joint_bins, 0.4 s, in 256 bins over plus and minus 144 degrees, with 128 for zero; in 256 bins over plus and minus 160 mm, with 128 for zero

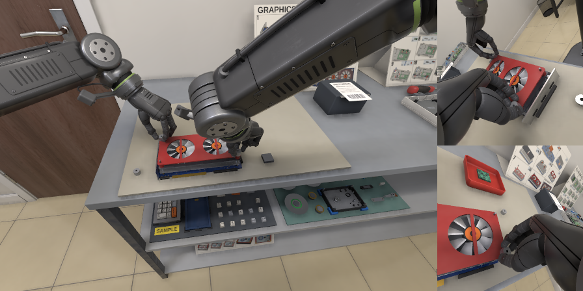R joints 147 12 -132 123 101 -71 134, 433 -96 67, 1 0 -100, 72 -69 0, 10, tips 14 28 104, 20 48 105, 5 53 106, -8 36 47, -18 35 43. L joints 104 35 -99 82 136 -76 -69, 509 84 67, -1 0 -100, 36 93 0, 9, tips 18 -29 104, 20 -51 106, 4 -50 105, -8 -35 48, -18 -35 43. Torso joints 533. Base. Camera 135 -10 386, 70 -10 -71, -14 -99 0

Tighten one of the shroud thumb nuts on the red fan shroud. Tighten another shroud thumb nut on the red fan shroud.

126 144 129 137 109 140 101 68 127 124 128 128 136 128 128 129 128 128 127 132 128 128 130 128 128 128 128 128 128 128 92 126 136 128 128 121 128 129 119 128 128 129 132 128 129 130 128 128 128 128
